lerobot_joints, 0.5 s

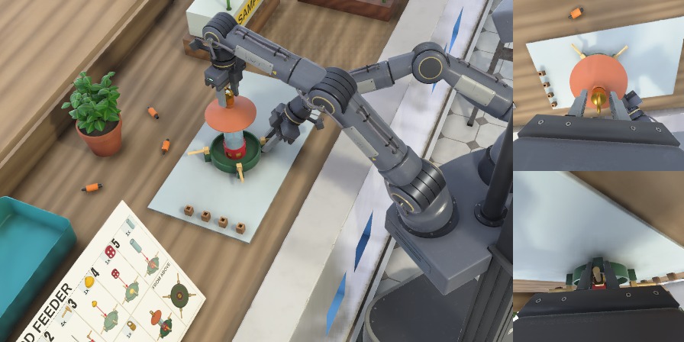R joints -47 79 12 45 -16 35 -14, 479 408 1018, 22 60 -77, -94 34 0, 19. L joints 13 33 -17 35 -9 103 173, 509 491 1230, 0 0 -100, 38 -93 0, 41. Torso joints 582. Base. Camera -742 1033 2536, 58 -28 -77, -50 -87 -6
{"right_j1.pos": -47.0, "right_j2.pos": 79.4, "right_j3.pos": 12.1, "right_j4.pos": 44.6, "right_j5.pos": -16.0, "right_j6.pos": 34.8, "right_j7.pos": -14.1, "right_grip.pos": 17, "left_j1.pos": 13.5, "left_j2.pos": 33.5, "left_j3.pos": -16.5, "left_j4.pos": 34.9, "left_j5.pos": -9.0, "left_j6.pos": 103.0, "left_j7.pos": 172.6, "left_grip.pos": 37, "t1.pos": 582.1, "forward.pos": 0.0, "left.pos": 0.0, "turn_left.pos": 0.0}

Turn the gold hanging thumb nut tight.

{"right_j1.pos": -47.0, "right_j2.pos": 79.4, "right_j3.pos": 12.1, "right_j4.pos": 44.7, "right_j5.pos": -16.0, "right_j6.pos": 34.9, "right_j7.pos": -14.1, "right_grip.pos": 13, "left_j1.pos": 13.6, "left_j2.pos": 33.7, "left_j3.pos": -16.5, "left_j4.pos": 34.6, "left_j5.pos": -9.0, "left_j6.pos": 103.3, "left_j7.pos": 172.5, "left_grip.pos": 16, "t1.pos": 582.1, "forward.pos": 0.1, "left.pos": 0.1, "turn_left.pos": 0.0}
